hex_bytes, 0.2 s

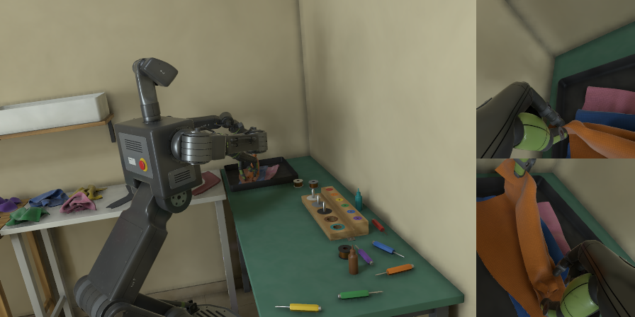R -22 628 1798, 1 100 3, 91 -3 42, 22, tips 15 21 124, 15 73 125, 6 44 74, -10 40 66, -22 39 59. L 10 559 1971, 8 100 1, -86 8 -51, 0, tips 16 -39 125, 19 -52 126, 6 -45 62, -10 -43 56, -22 -42 51. Base. Camera 663, -4 29 96, 99 12 0

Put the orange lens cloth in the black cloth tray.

803804818800800800C3E800800800800800800800800800800800800800800800800800800800800800FFF800800800800800800800800800800800800800800800800800800
